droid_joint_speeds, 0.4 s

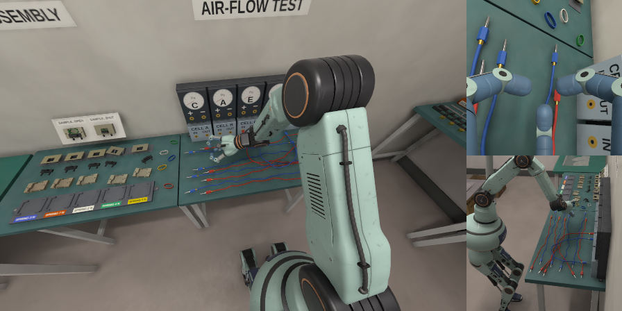R joints -3 34 112 -85 -49 108, 509 221 110, 30 78 -56, 95 -24 18, 28, tips 0 -22 132, 19 10 132, -19 11 132. Torso joints 254. Base. Head -10 54. Camera 46 197 693, 58 -10 -81, -17 -98 0

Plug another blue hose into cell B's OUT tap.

[-0.25, 0.15, -0.58, -0.82, 0.10, 0.47, 0.80, 0.000, 0.000, 0.000, 0.000, 0.000, 0.000, 0.000, 0.000, 0.000, 0.000, 0.000, 0.000, 0.000, 0.00, 0.00]
